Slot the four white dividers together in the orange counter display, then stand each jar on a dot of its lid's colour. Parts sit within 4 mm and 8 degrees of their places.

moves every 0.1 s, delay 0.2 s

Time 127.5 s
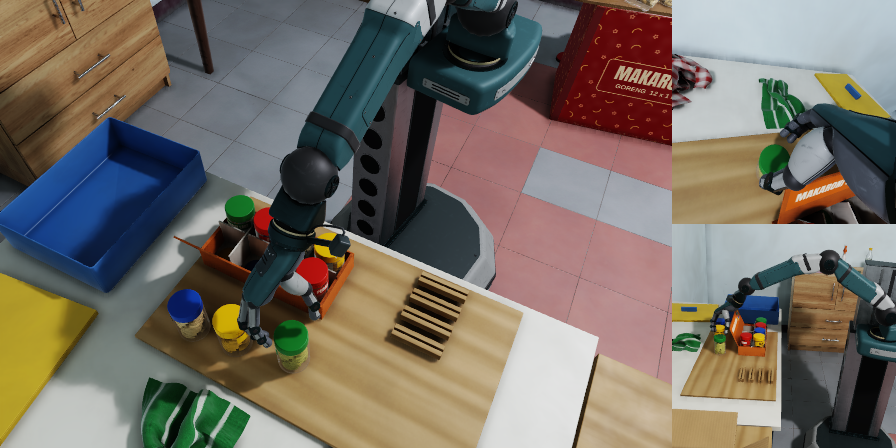C552 R482682343530592474411517459065t515507624i521587625m504587626e537597440

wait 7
R500509500
R500518500
R500521500
R500519500t500506500i500494500m500494500
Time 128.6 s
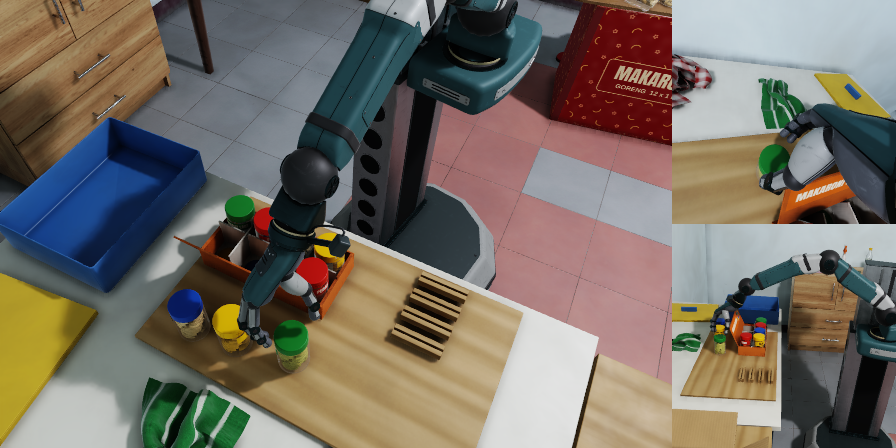C552 R482683343530592474411517459065t515507624i521587625m504587626e536597439

R500513500t500512500i500488500m500488500
R500507500i500489500m500488500
Rt500504500i500498500m500499500
Rt500511499i500496500m500499499
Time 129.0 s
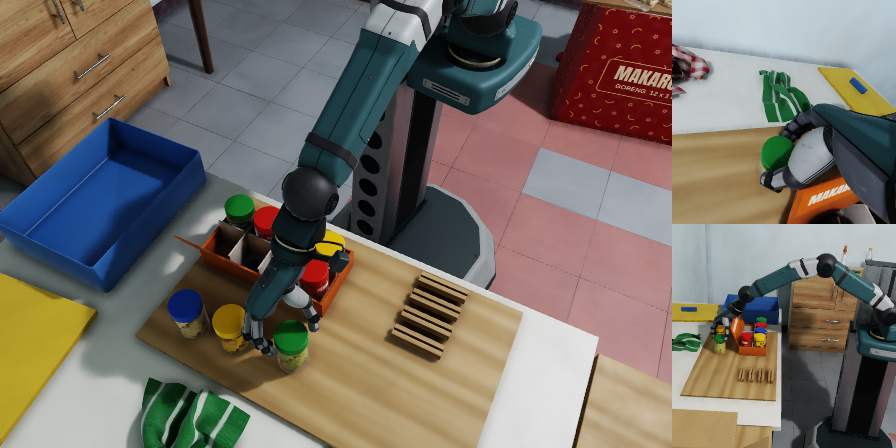C552 R482691343530592475411518459054t516512625i521581625m504581626e535600437

Rt501519497i500491499m500496498
Ri500490498
Rt500520496i499486497m501491498
Ri499486498
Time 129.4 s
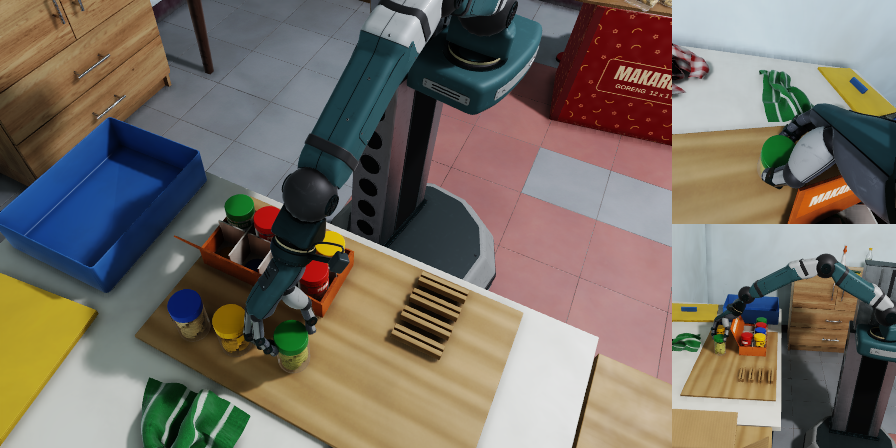C552 R482691343530592474411517459049t516515625i521579626m504580625e535601437

hold
Rm500492499
hold
hold
